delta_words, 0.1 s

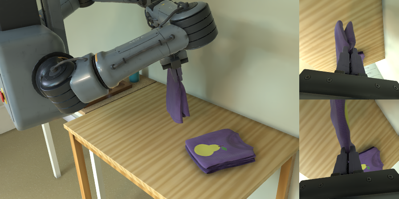R 77 522 1133, 17 95 27, 96 -22 15, 8. L 55 518 1281, 23 96 -17, 97 -21 15, 8. Base. Camera 777, -3 47 88, 100 5 0

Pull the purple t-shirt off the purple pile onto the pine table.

R left 4 down 3 away 5 tipaway 0 close 1 L left 3 down 2 away 5 tipleft 1 close 1 B500500500
